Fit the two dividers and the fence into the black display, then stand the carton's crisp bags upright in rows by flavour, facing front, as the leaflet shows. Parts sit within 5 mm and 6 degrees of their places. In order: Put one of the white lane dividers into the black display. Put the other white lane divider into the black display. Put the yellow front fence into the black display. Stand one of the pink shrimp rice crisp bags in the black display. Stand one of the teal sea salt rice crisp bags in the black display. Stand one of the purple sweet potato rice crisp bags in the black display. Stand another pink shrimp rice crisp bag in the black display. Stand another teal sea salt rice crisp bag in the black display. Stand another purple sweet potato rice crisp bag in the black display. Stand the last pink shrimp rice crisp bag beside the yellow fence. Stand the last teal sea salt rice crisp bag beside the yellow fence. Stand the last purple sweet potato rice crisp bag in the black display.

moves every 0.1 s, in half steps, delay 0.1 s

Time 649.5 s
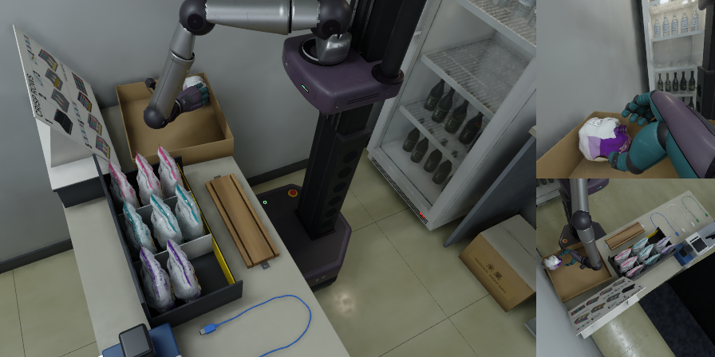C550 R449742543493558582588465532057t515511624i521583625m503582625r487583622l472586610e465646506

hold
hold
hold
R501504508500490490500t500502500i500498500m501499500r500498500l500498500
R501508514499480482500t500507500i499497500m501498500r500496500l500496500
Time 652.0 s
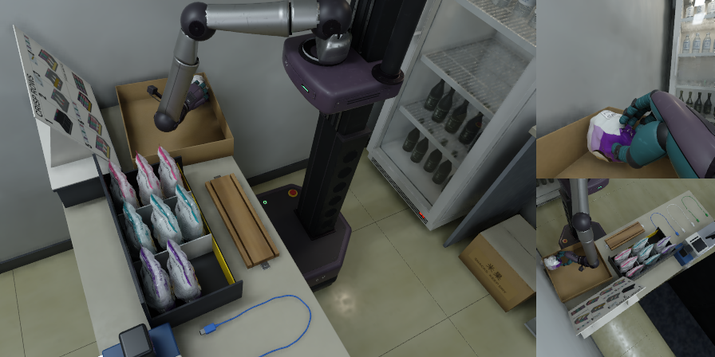C550 R449747550489560579573450547033t516523625i521568625m504574626r487567622l472573610e466651505

Rt499506500i500494500r500494500l500495500
Rt499507499i500493499m500499500r501493499l500495500
Rt499507499i500492499r501493499l500494500
Rt499508499i499491499r501493499l500494500
Ri499497499m500501500r500493499l500494500
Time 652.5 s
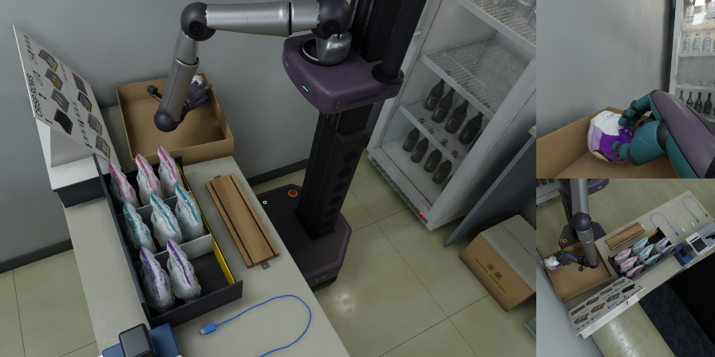C550 R449747550489560579573451547028t515526625i522565626m504574625r487561622l472565610e466651505

Rt499503499i499496499m499500500r500498499l500498500
Rt501518495i499488496m500495499r500501499l500501499
Rt503532487i499479493m500491498
Rt505541480i499475490m501488497
Rt504533482r501495498
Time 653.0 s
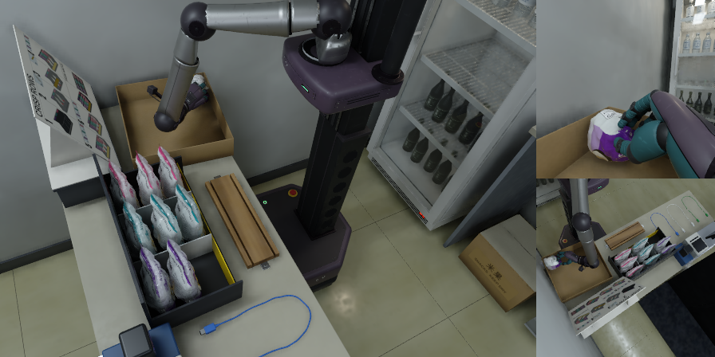C550 R449747550489560579573451547014t516536623i521560625m504570624r487562623l472562609e466651505

Rt502524486i497478490m500493498r501493497l500499500
Rt503524487i493482492l500498500
Ri493483492m500492498
Ri496483492m500492498l500498500
Rt506516491i496488495m500491498l500497500
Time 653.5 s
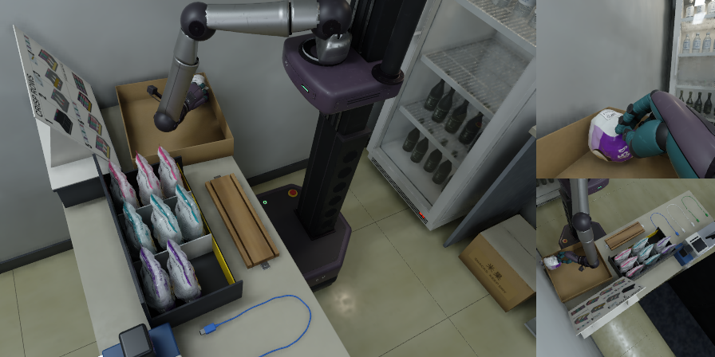C550 R449747550489560579573450547000t514554616i524548622m504566623r487560622l472561609e466650505

Ri496487494
Rt505513493i497485493m500491498
Rt507514492i499485493m501491498l500498500
hold
Rt507514492m501492497r500499500l500498500
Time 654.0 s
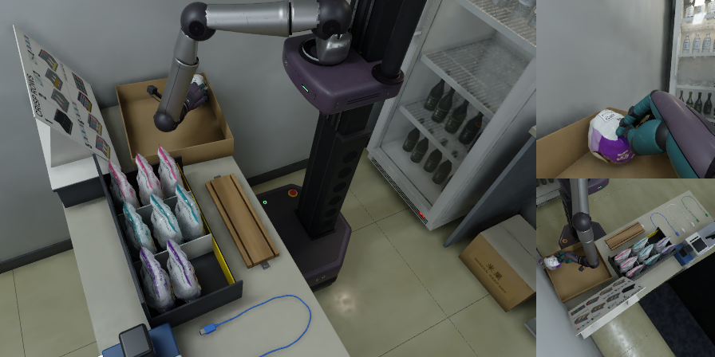C550 R448747550489560579573450547000t512558615i521545622m504563624r488555620l472558609e465650505

Ri498487493m501491496l500498500
hold
Rt507514491i498486493m500490496r500499500
hold
hold
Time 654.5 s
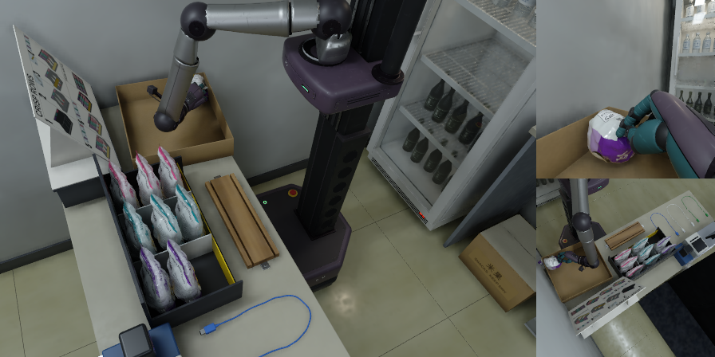C550 R448747550489560579573451547000t511559615i520544622m504563624r488554620l472555609e466650505

Ri499487493r500499500
Rt508515491l500499500
hold
Rr500499500
hold
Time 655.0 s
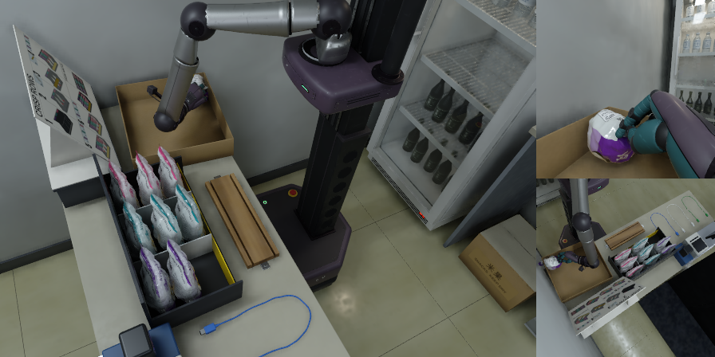C550 R448747550489560579573451548000t511559615i520543622m504564625r488553620l472554609e465650505

hold
Rr500499500
hold
hold
Rr500499500
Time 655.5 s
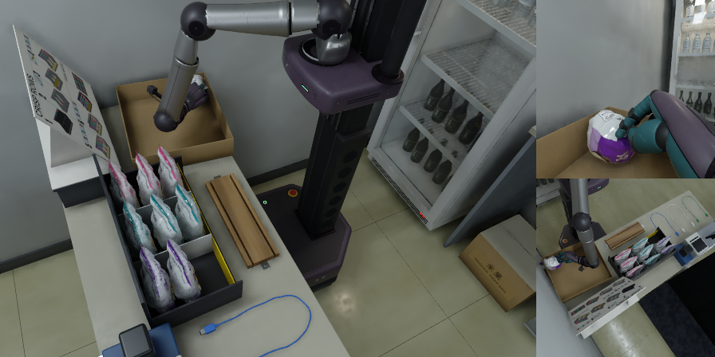C550 R448747550489560579573451548000t511559615i520543621m503564625r488552620l472554609e465650505

hold
hold
Rr500499500
hold
hold
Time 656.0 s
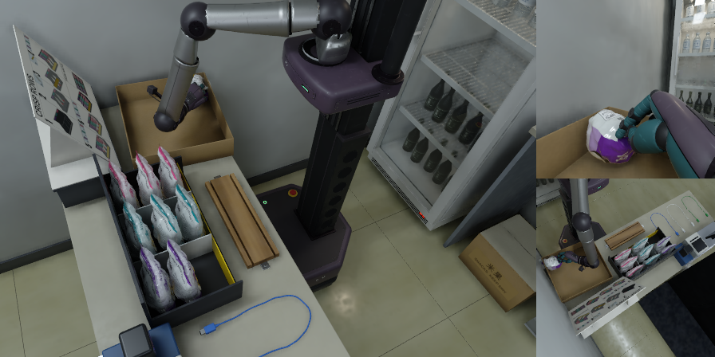C550 R449747550489560579573451548000t511560615i520542621m503564625r488551620l472554609e465650505

Rr500499500
Rt504485509i501505503m501495500r500499502l500496500
hold
Rm500494500r500498501l500496500
Rt504493505i500501501m500494499r500497500
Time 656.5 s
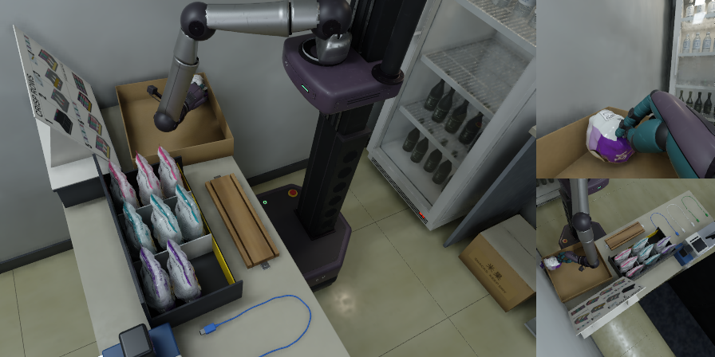C550 R449747550489560579573451548000t511554620i521546624m504562626r488549621l472551609e465650505

Rm500493499
Rt504495503m501495498r500501500
Rt506508496i498491496m501491497r499500500
Rt508525487i497482491m501487494
Rt509533480i497478488m501484493r500499500
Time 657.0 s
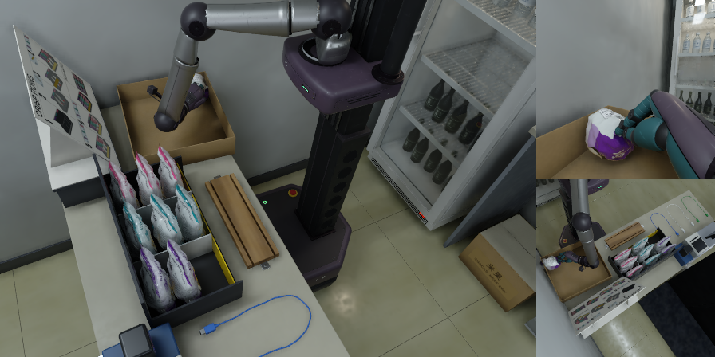C550 R449747550489560579573451548000t511553622i521548625m504559626r488548621l472549609e466650505

Rt509532481
hold
Rt509529482
hold
R502500502
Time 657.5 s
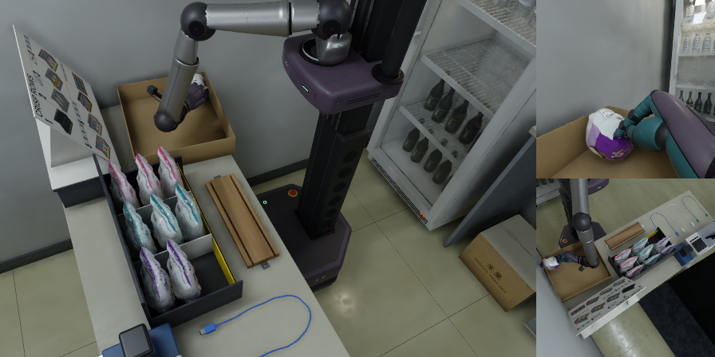C550 R449747550489560579573451548000t511556621i521545624m505560627r488547621l472549609e465650505

hold
hold
hold
hold
hold
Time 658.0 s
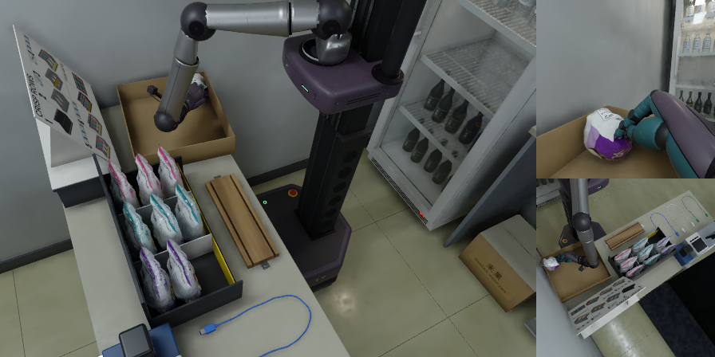C550 R449747550489560579573451548000t511556621i521544623m505560627r488547621l472549609e465650505

hold
hold
hold
hold
hold
